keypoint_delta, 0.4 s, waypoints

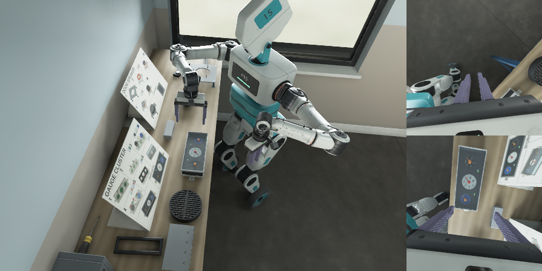R -35 1050 1026, -1 100 -1, -99 -1 10, 123. L 263 1073 797, 0 100 0, -77 0 -64, 23. Base. Camera 1225, 2 75 66, 100 -3 0

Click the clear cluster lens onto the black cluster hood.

R498495507501499502501500502 L500501500 B500500500
